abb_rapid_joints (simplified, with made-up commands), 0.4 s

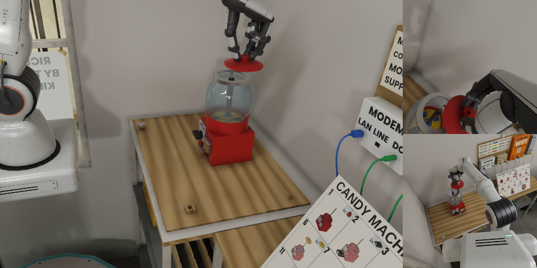R joints 2 5 96 -1 47 -30, 678 33 388, 3 1 -100, 98 17 4, 21, tips 21 45 176, 33 87 177, 8 90 177, -14 61 79, -31 59 72. Torso joints 589. Base. Camera 247 -882 701, 28 81 -51, 95 -30 5
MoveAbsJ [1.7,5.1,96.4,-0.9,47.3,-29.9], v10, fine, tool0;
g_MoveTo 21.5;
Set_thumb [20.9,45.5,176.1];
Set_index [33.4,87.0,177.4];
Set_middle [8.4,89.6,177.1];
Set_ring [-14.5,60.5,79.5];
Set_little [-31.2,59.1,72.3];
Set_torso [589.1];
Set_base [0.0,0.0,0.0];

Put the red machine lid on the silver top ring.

MoveAbsJ [-4.2,4.4,97.2,-4.8,47.0,-21.9], v150, fine, tool0;
g_MoveTo 6.6;
Set_thumb [21.1,60.8,171.8];
Set_index [31.9,79.5,175.2];
Set_middle [8.4,81.2,174.0];
Set_ring [-14.8,60.9,78.9];
Set_little [-30.5,58.7,72.8];
Set_base [-0.1,-0.1,0.0];
